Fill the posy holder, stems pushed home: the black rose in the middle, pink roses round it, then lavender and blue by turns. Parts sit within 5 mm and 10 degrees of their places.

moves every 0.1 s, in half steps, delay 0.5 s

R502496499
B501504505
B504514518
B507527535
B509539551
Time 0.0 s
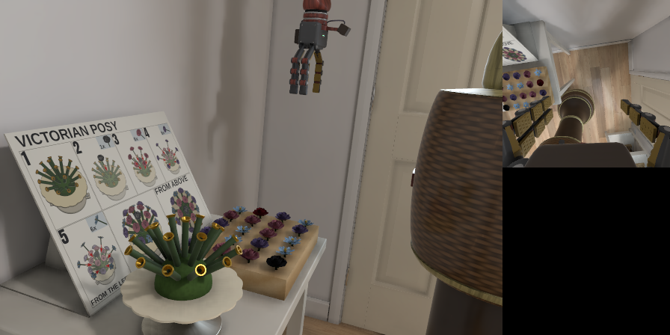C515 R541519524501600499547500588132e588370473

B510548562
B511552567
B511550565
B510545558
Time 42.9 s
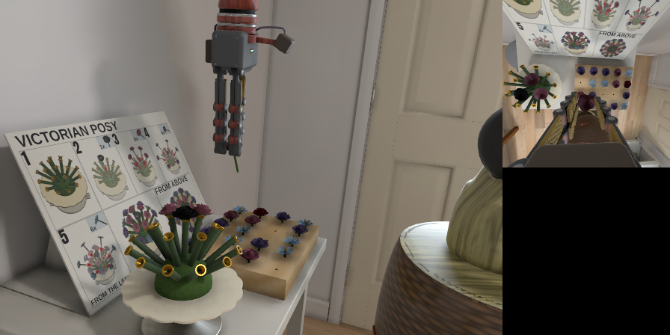C515 R492533418505600509523491597035e582417400

R438512415488468490500
R444522422488472492500
R452534433489476494500
R467536452491480496500
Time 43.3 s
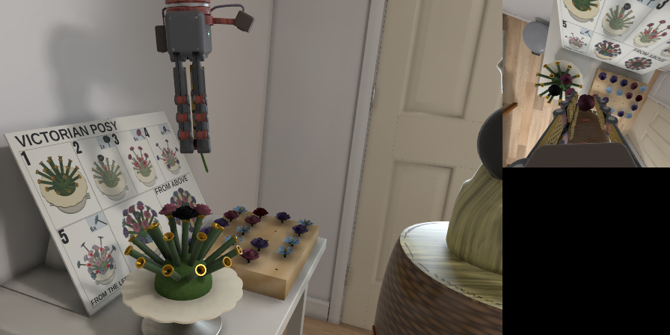C515 R478530400513599504497496600035e567421397

R482530473493488497500
R493516489496494501500
R502506498
hold
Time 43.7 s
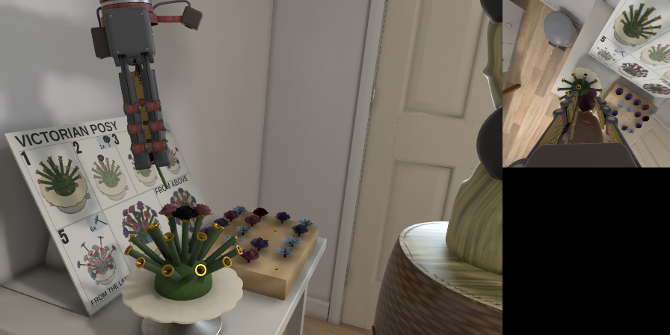C515 R465535384519598500476505597035e551428392

hold
hold
R500498502
hold
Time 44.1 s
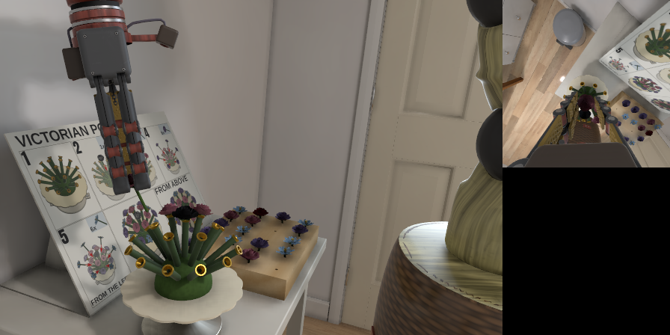C515 R463540380520598498470508595035e546431391

hold
hold
R505504503498500498500
R508514507497498497500
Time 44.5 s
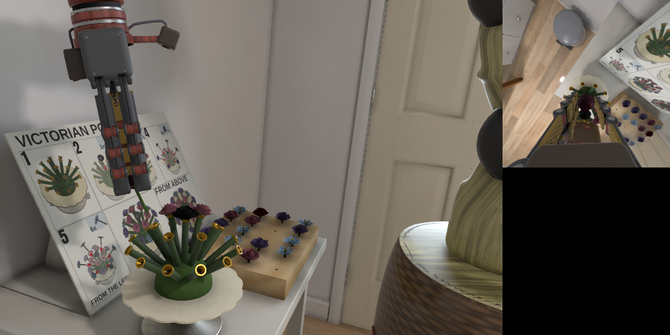C515 R462540380520598498470508595035e546431391

R512520508495494497500
R513518505496490499500
R513516503494490499500
R513518503494488499500
R515524505494486499500
R517528504494484499500
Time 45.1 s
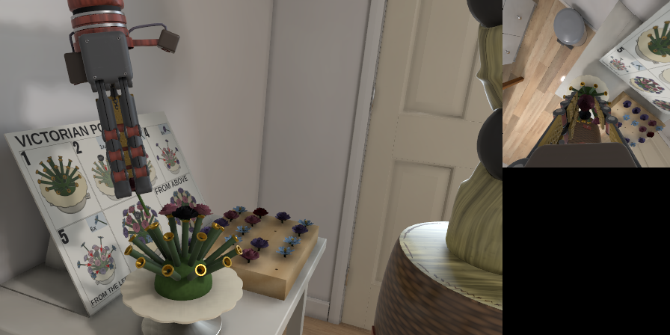C515 R463542380521598497469510595035e545432391

R517526504496490499500
R513520503
R511512502
R509508502
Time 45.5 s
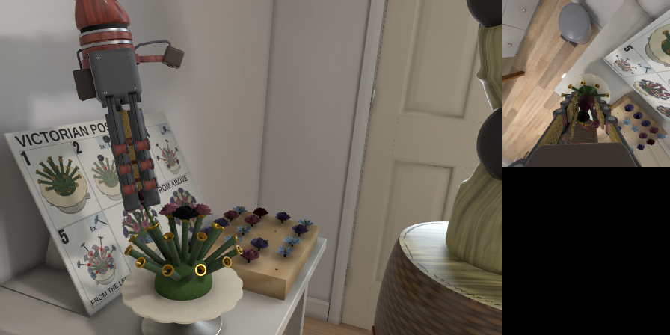C515 R465546381522597495463513592035e545433392

hold
hold
R504500501
R505502503
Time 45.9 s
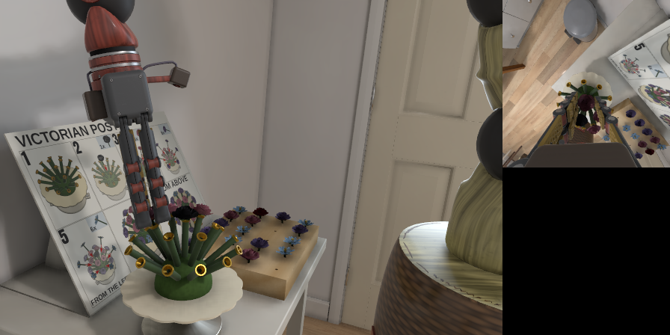C515 R468553381523597494456516589035e544434392

hold
hold
R502496502
hold
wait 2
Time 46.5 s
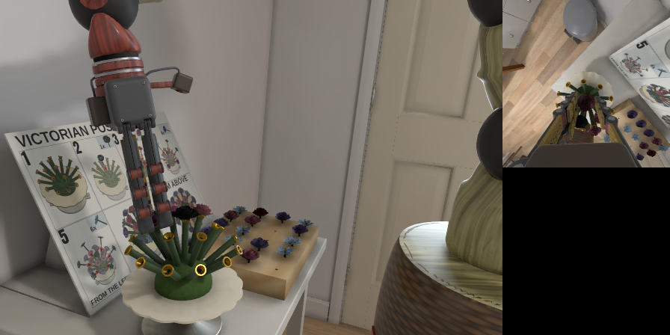C515 R469554381523597493457516589035e544434392

R502496502500500500510
R502496502500500500506
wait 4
R500492502
R498480502
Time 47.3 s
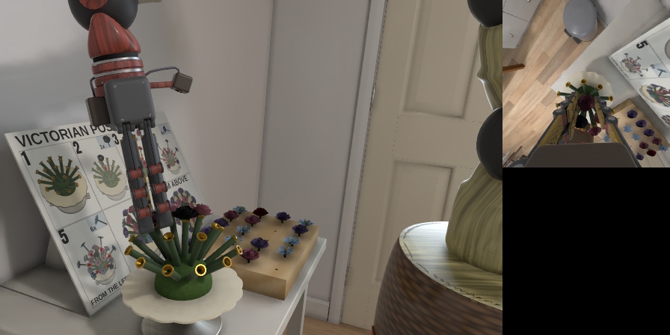C515 R469554381523597494457516589035e544434392

R501462512498498502500
R511438530497498505500
R522426554496498509500
R538438580496496511500
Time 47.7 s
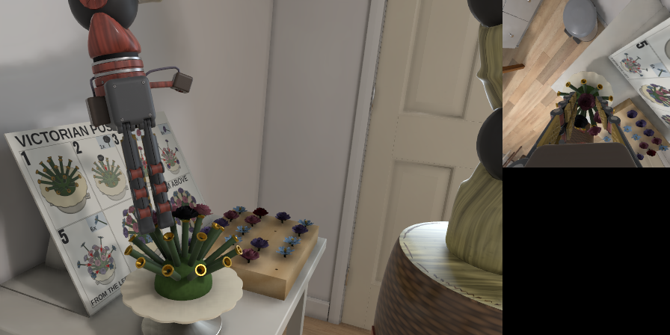C515 R469554381523597494457516589041e544434392

R547460594497494513500
R551480601497494513500
R552492603497494513500
R554502603499494513500
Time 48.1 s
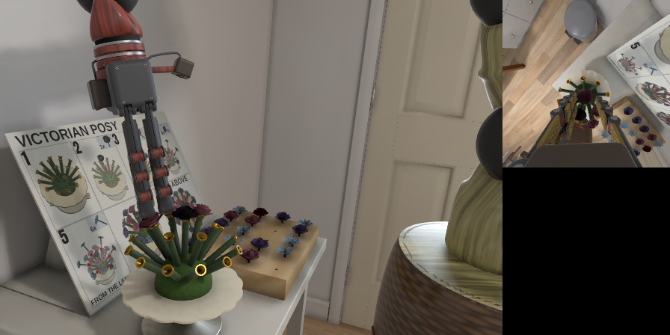C515 R470545385521597493455516588041e552428395

R554508603499494513500
R553516601499494515500
R553524601499494515500
R553532599499494515500
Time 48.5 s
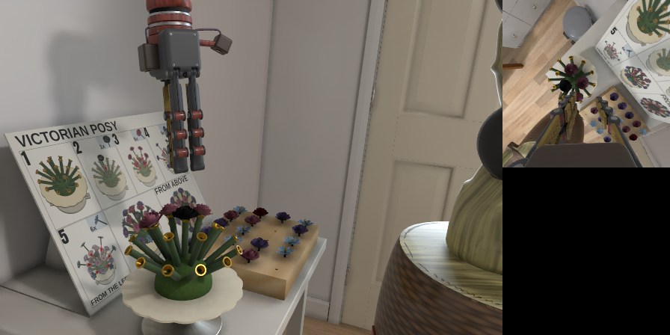C515 R479537405511599490450515586041e567422402

R552540595499494515500
R551550591499496515500
R546560586499496515500
R542572579501494512500
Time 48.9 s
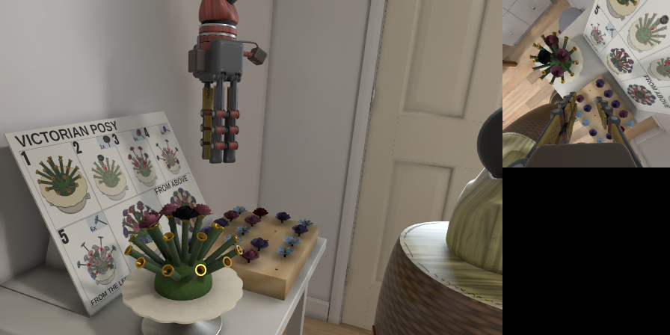C515 R490540426501599488445511583041e578420407

R537580566501494512500
R529584549501496512500
R522574534502498510500
R512554518
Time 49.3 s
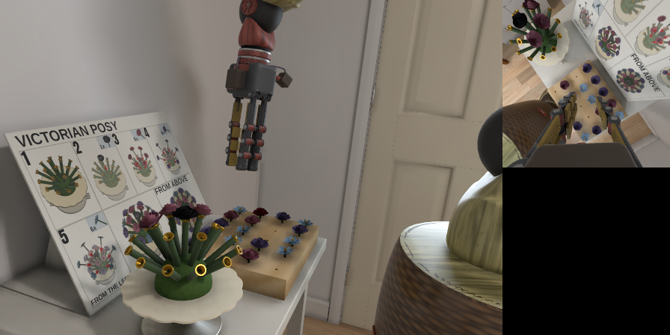C515 R500548444491599485442507581041e581420411

R506530507502500502500
R504512501
R502502500500500502500
hold
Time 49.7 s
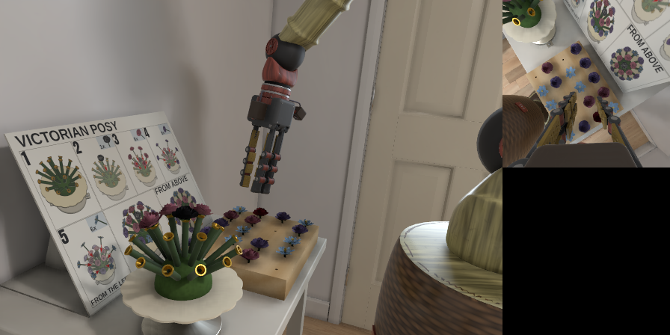C515 R508567459482597483438502579041e577427422

hold
R502498498
hold
hold
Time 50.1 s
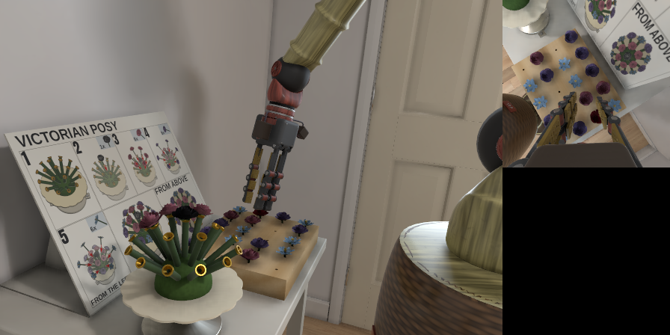C515 R509573461480597484438500578041e575428424

hold
hold
hold
R502496498
R501496496
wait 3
R501512496
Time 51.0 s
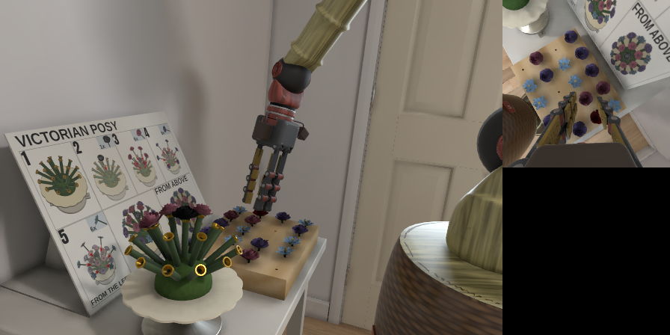C515 R509573461480597484438500578041e575428424

R501528494
R501538494
R500534498
R500522500
R502510500
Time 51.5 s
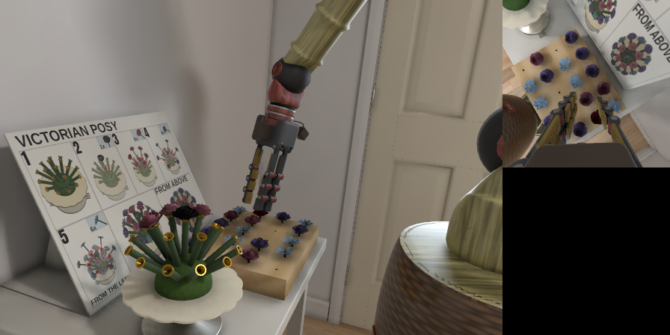C515 R509573460480597484438500578041e575429425

R502502500502500502500
hold
R502496498
R502496498500500500492
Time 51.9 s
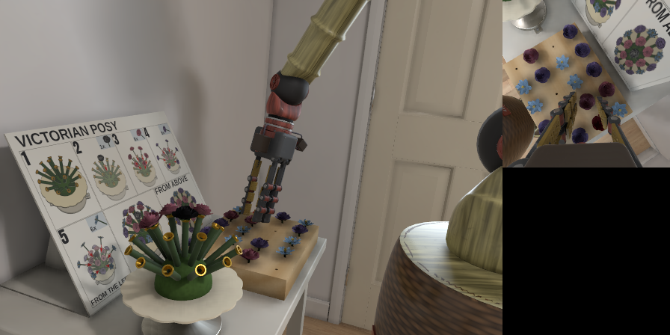C515 R509581460480597483438501578041e571432428

hold
hold
hold
hold
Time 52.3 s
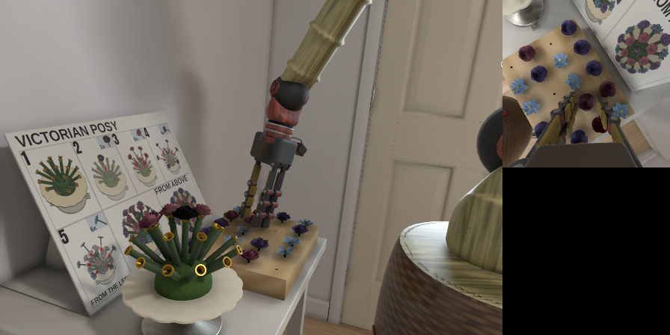C515 R509582460479597484438500578041e571432428

hold
hold
hold
R502494500500500500497
R502482500
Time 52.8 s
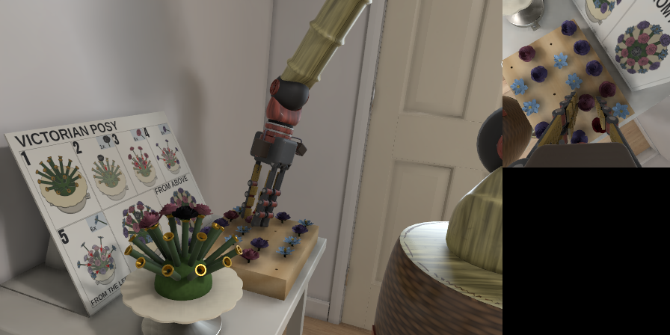C515 R509582460480597484438500578035e571432428

R502464498
R502436498
R501412496
R500398490503494497500
R495396479507488496500
R488398464509486494500
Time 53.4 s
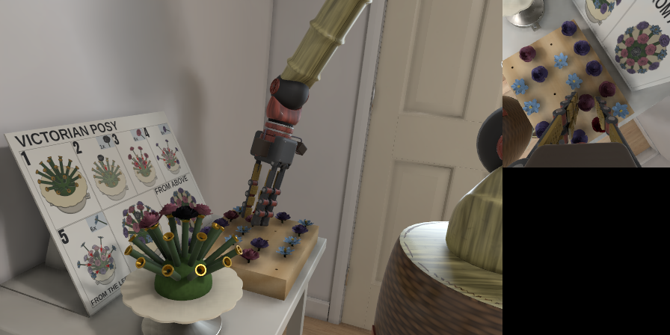C515 R509580460480597484438500578035e573431426

R483404451511484493500
R478412437511482493500
R475422426509482494500
R474432418508482492500
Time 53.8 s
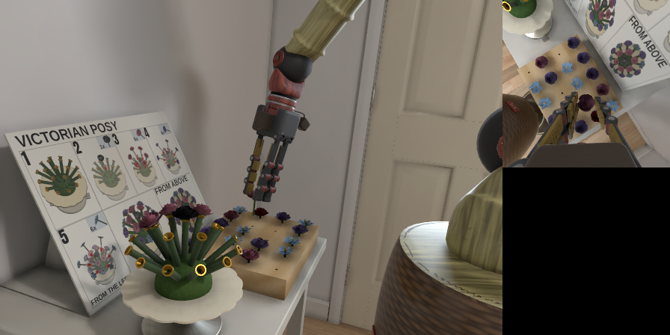C515 R509562459481597486436499577035e582423416

R472440412508482492500
R469448408508482492500
R467456405508482492500
R466464403507482492500
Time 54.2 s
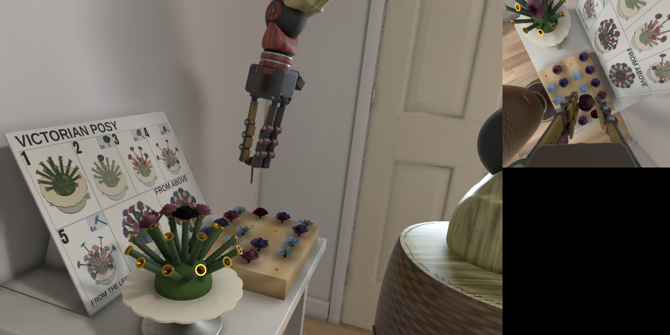C515 R504543448486599492427495568035e590418406

R468470401507480492500
R467476399507480492500
R467484399506482490500
R465490399506482490500
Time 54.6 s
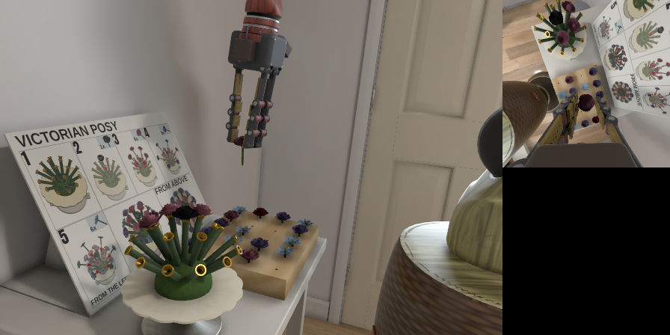C515 R498531429493600499419495558035e592416401

R465496399506482490500
R467504399506482490500
R468512401504482491500
R468524403505484493500
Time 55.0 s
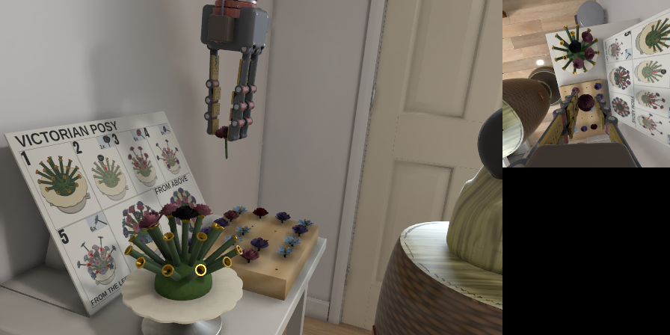C515 R490526408499600505411497546035e586416398

R469534408503484493500
R477546423503486493500
R481550443501490494500
R490542465501492496500
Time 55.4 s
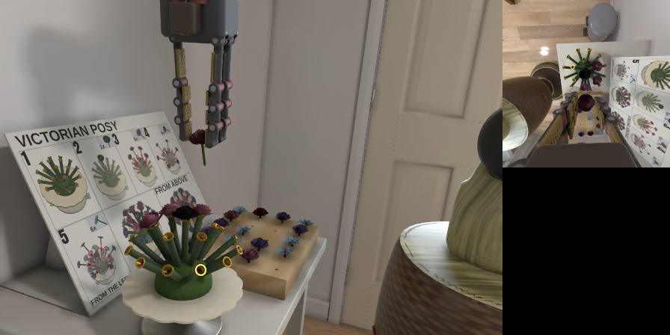C515 R482526387506599511406502534035e574419391

R497526484
R501510496498498500500
R502502502
hold
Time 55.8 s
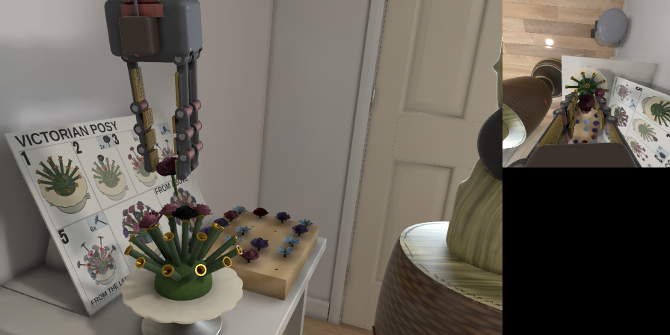C515 R476534368510598516403506524035e561425383

hold
hold
hold
hold
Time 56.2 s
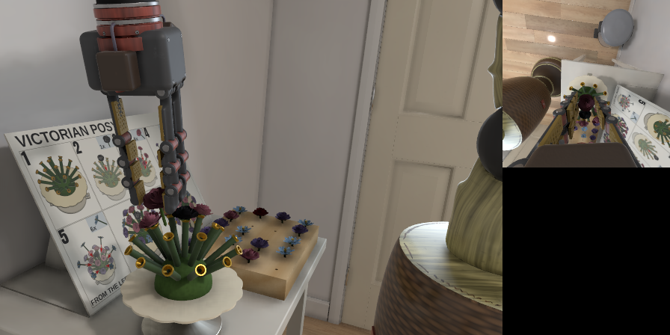C515 R474540365512598517403508521035e558427382

R503496503
R503496505
hold
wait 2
R503504503502500500500
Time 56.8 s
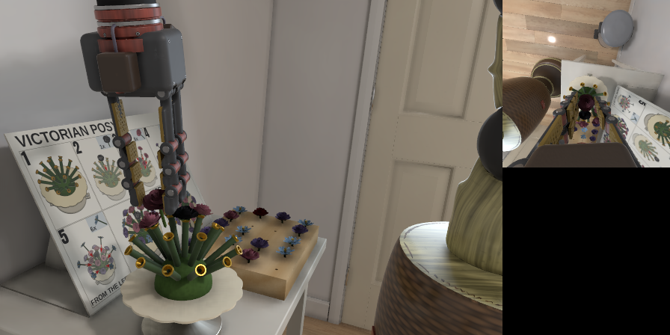C515 R474540365512598516403508521035e558427382

R504512507503500497500
R504516509501498496500
R502516510499494496500
R505514511499492496500
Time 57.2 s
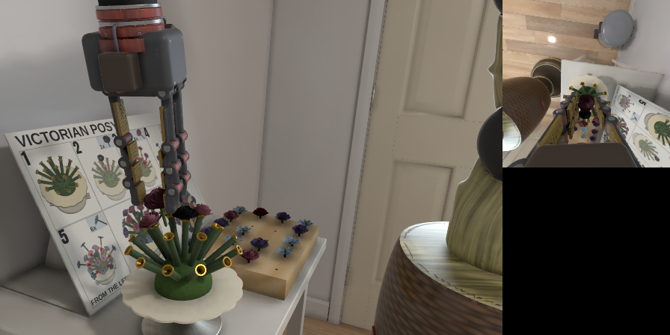C515 R474540365512598516403508521035e558427382

R507516511499490496500
R507518511497488497500
R507520511497486495500
R507522513499488494500
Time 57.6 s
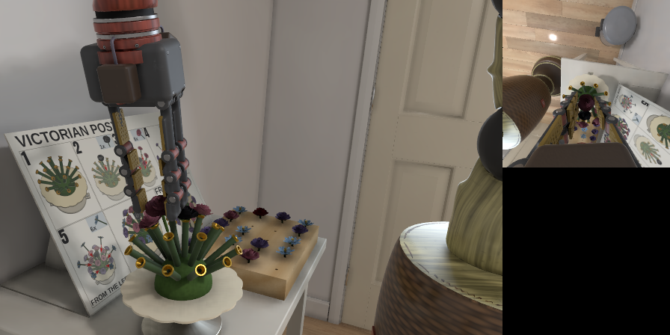C515 R474544367514597518402510520035e556428382

R507524515499490496500
R507520513
R507514511
R506508507
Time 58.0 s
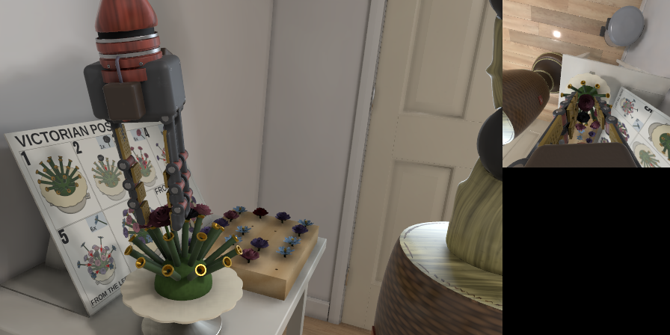C515 R475548369516597517402514511035e554429382

R505506505
hold
hold
R502496502500500500500
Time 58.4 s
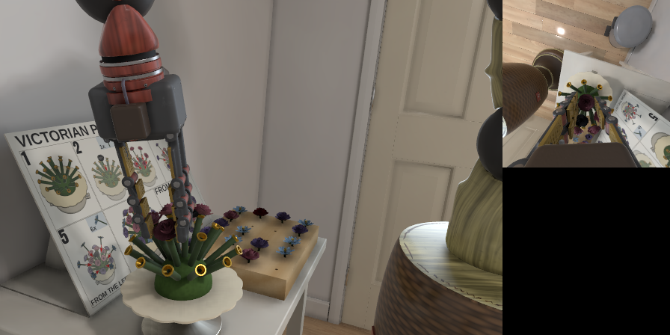C515 R476553371517597518401516506035e552431382

hold
hold
hold
R502498502500500500506
hold
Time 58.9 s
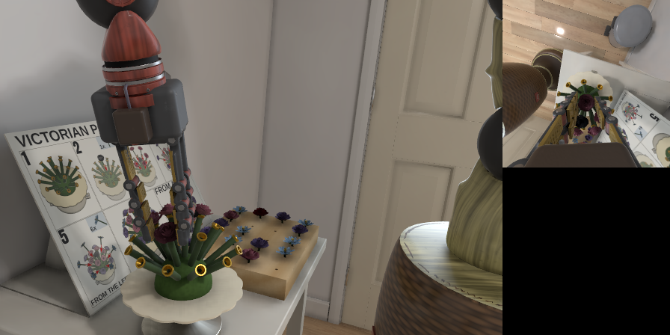C515 R476553371516597518401516506035e552431382

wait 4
R502490502
R500480500
R500460502498500500500
R504430507494500501500
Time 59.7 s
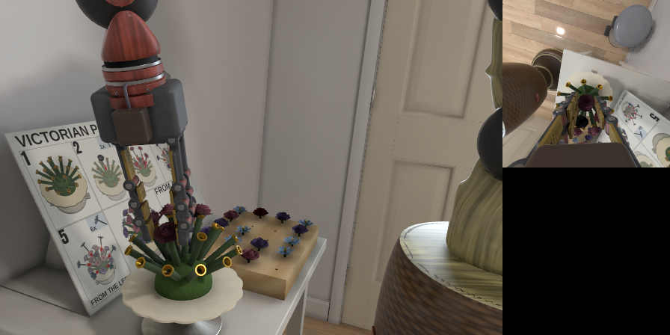C515 R476554371517597518401516506039e552431382

R513410520491500504500
R528410543487500505500
R543426566487500505500
R553452582485500505500
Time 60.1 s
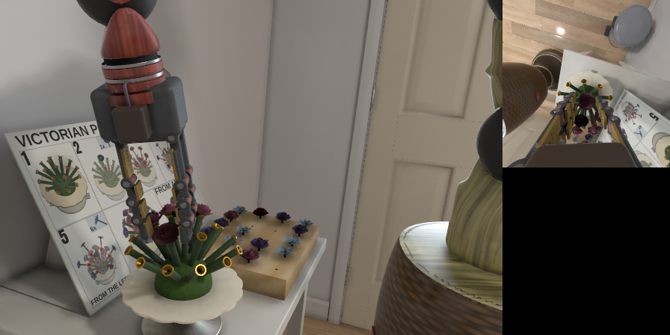C515 R476551371517597518401516506041e553430383

R557480590485500505500
R557506592484500503500
R554526588485500505500
R551546583485500505500
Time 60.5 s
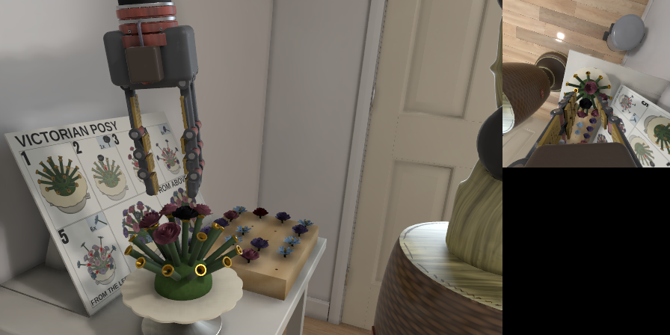C515 R480534377513599510401513505041e568422390

R549562573485500505500
R543576564487500505500
R535586556487500507500
R529592547487500507500
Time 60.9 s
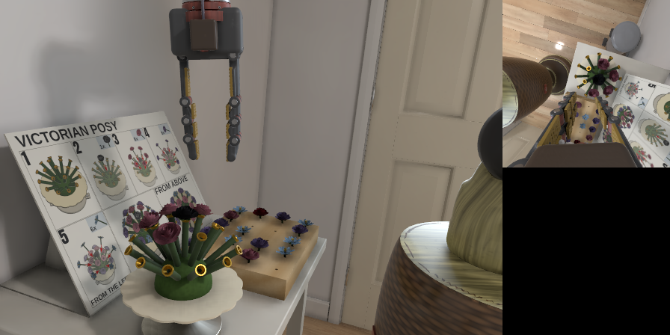C515 R490531393509600499401509504041e579418396

R524594536487500505500
R518590525489500505500
R512576516493500504500
R508550508497500505500
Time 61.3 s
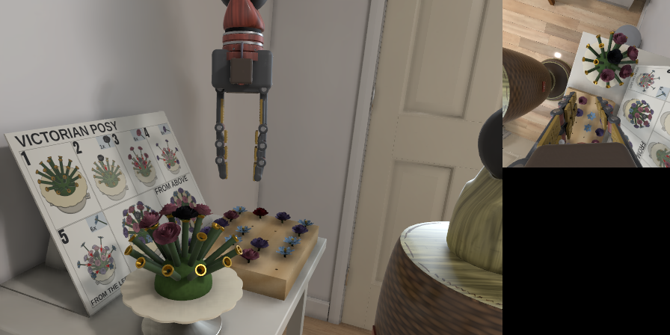C515 R501547410504599486400505503041e582419402

R505528505498500502500
R504510501
hold
hold
